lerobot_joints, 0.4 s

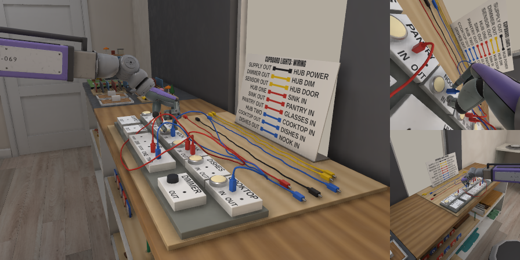R joints 2 82 44 -32 -49 14, 668 -106 920, -6 -41 -91, 99 -17 0, 6, tips 15 30 122, 15 65 123, 6 36 87, -8 32 79, -18 33 70. Torso joints 686. Base. Camera 224 -963 1212, 51 81 -30, 84 -54 -1
{"j1.pos": 2.3, "j2.pos": 81.6, "j3.pos": 44.2, "j4.pos": -32.3, "j5.pos": -48.7, "j6.pos": 13.6, "grip.pos": 7, "thumb_x.pos": 15.3, "thumb_y.pos": 29.5, "thumb_z.pos": 121.5, "index_x.pos": 15.3, "index_y.pos": 65.5, "index_z.pos": 122.6, "middle_x.pos": 6.0, "middle_y.pos": 36.1, "middle_z.pos": 86.6, "ring_x.pos": -8.5, "ring_y.pos": 31.6, "ring_z.pos": 78.7, "little_x.pos": -17.8, "little_y.pos": 32.5, "little_z.pos": 70.3, "t1.pos": 686.4, "forward.pos": 0.0, "left.pos": 0.0, "turn_left.pos": 0.0}

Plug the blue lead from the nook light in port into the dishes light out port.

{"j1.pos": 3.6, "j2.pos": 90.5, "j3.pos": 47.6, "j4.pos": -30.0, "j5.pos": -56.2, "j6.pos": 6.2, "grip.pos": 6, "thumb_x.pos": 15.7, "thumb_y.pos": 29.1, "thumb_z.pos": 122.2, "index_x.pos": 15.4, "index_y.pos": 65.3, "index_z.pos": 122.5, "middle_x.pos": 5.8, "middle_y.pos": 36.6, "middle_z.pos": 86.8, "ring_x.pos": -8.5, "ring_y.pos": 31.4, "ring_z.pos": 77.7, "little_x.pos": -17.6, "little_y.pos": 32.7, "little_z.pos": 70.7, "t1.pos": 686.4, "forward.pos": 0.0, "left.pos": 0.0, "turn_left.pos": 0.0}
